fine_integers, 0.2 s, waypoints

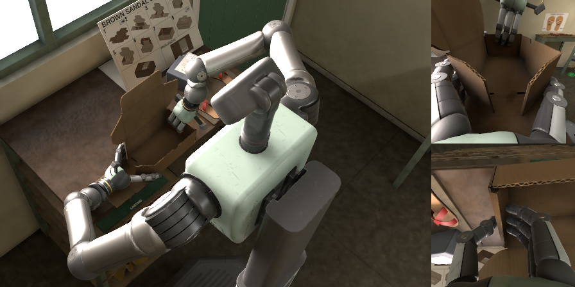R 477 -212 907, 28 -1 -96, -1 100 -1, 11, tips 0 -16 144, 23 13 146, 0 13 146, -23 13 145. L 477 -15 873, 1 -100 -5, -100 0 -9, 126, tips 0 86 139, 23 -84 141, 0 -80 144, -23 -77 145. Base. Camera -274 608 2348, 34 -47 -81, -74 -67 8
47713,-21237,90671,-141,28596,-163,1102,0,-1593,14410,2303,1331,14617,0,1279,14613,-2303,1265,14531,47707,-1466,87323,12070,-13071,12537,12610,0,8646,13854,2303,-8426,14082,0,-7959,14378,-2303,-7735,14523,0,0,0

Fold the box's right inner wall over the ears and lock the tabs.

47818,-21165,90927,-230,27383,-23,775,0,-1337,14302,2303,1207,14571,0,1212,14583,-2303,1166,14531,47368,-1529,86644,11655,-12496,12762,12610,0,8367,14051,2303,-8225,14139,0,-7631,14531,-2303,-7719,14534,23,-1,-3
